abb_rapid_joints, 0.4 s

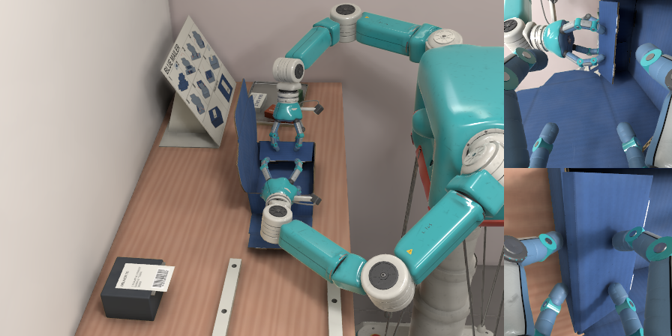R joints 82 55 -79 99 102 -65 14, 474 -141 964, 1 32 -95, 72 65 23, 62, tips 0 -37 123, 37 0 123, 0 38 124, -37 0 123. L joints 44 44 -45 89 142 -49 -39, 479 68 1010, -1 -100 -8, -69 7 -72, 98, tips 0 59 122, 52 0 123, 0 -52 123, -52 0 124. Torso joints 458. Base. Camera 411 1330 1928, 9 -81 -58, -100 -8 -4
T_ROB_R: MoveAbsJ [82.3,54.6,-79.0,99.3,101.6,-64.8,14.4], vmax, fine, tool0;
T_ROB_R: g_MoveTo 61.5;
T_ROB_R: Set_thumb [0.0,-36.9,122.9];
T_ROB_R: Set_index [36.7,0.0,122.7];
T_ROB_R: Set_middle [0.0,38.0,123.9];
T_ROB_R: Set_ring [-36.7,0.0,122.8];
T_ROB_L: MoveAbsJ [44.3,43.9,-45.0,88.9,142.4,-49.1,-39.4], vmax, fine, tool0;
T_ROB_L: g_MoveTo 98.3;
T_ROB_L: Set_thumb [0.0,59.3,122.3];
T_ROB_L: Set_index [52.4,0.0,123.1];
T_ROB_L: Set_middle [0.0,-52.4,123.1];
T_ROB_L: Set_ring [-52.1,0.0,123.9];
Set_torso [457.7];
Set_base [0.0,0.0,0.0];

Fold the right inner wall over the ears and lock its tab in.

T_ROB_R: MoveAbsJ [82.5,54.1,-79.4,98.7,101.4,-65.4,14.6], vmax, fine, tool0;
T_ROB_R: g_MoveTo 60.9;
T_ROB_R: Set_thumb [0.0,-37.0,122.9];
T_ROB_R: Set_index [36.9,0.0,122.8];
T_ROB_R: Set_middle [0.0,37.0,122.9];
T_ROB_R: Set_ring [-36.8,0.0,122.8];
T_ROB_L: MoveAbsJ [43.8,43.5,-45.2,88.4,142.1,-49.3,-40.0], vmax, fine, tool0;
T_ROB_L: g_MoveTo 102.4;
T_ROB_L: Set_thumb [0.0,62.7,121.1];
T_ROB_L: Set_index [52.5,0.0,122.7];
T_ROB_L: Set_middle [0.0,-52.7,123.1];
T_ROB_L: Set_ring [-57.5,0.0,122.3];
